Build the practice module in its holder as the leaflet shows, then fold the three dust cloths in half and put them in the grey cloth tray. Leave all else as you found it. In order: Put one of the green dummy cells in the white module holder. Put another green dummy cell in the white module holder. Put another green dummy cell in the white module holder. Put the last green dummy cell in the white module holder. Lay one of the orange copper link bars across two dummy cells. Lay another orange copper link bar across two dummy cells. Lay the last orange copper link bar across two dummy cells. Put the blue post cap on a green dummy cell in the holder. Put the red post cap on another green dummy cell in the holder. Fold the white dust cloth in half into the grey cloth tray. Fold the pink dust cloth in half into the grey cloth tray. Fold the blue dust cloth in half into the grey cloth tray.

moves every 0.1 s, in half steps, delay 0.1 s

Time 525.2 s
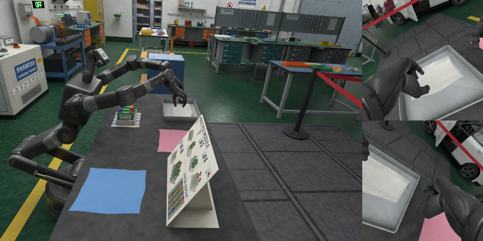C526 R507641599498600507600501506021t515522624i515572626m506543574r490540566l479539560e433606536 L504641647500597475400499494021t515478624i515428625m507457574r490460565l478461559e411600703

B499434497
L499498498 B499431497
B499429497
B499430497
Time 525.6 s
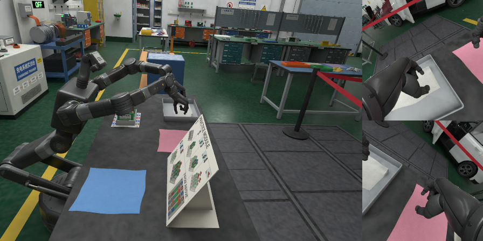C526 R510641569498600507600501505021t515522624i515572626m506543574r490540566l479539560e435606508 L506641618500597475400499494021t515478624i515428625m507457574r490460565l478461559e414600675

B499430498
B500434498
B500440497
B499445497
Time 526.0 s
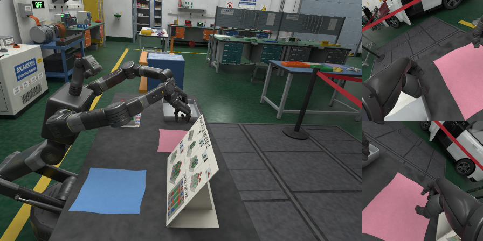C526 R512641539498600507600501505021t515522624i515572626m506543574r490540566l479539560e436606479 L509641588500597476400499495021t515478624i515428625m507457574r490460565l478461559e417600646

B499453498
B499461499
R496496505500500500500 B500471499
B500482499
